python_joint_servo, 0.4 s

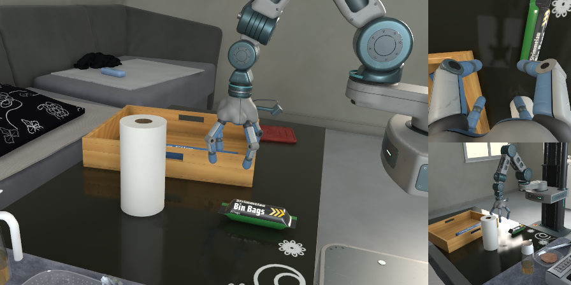R joints 16 -18 32 128 0 19 -47, 525 -34 135, 2 0 -100, 66 75 1, 101, tips 0 -60 157, 60 0 157, 0 60 157, -60 0 157. Torso joints 370. Camera 331 920 525, 23 -91 -35, -96 -28 7
arm.servo_j([0.279, -0.314, 0.563, 2.235, -0.003, 0.326, -0.819])
arm.gripper.move(0.101)
arm.move_thumb(0.000, -0.060, 0.157)
arm.move_index(0.060, 0.000, 0.157)
arm.move_middle(0.000, 0.060, 0.157)
arm.move_ring(-0.060, 0.000, 0.157)
torso.move(0.370)

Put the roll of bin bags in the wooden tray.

arm.servo_j([0.132, -0.371, 0.540, 2.472, -0.002, 0.126, -0.583])
arm.gripper.move(0.102)
arm.move_index(0.061, 0.000, 0.157)
arm.move_ring(-0.061, 0.000, 0.157)
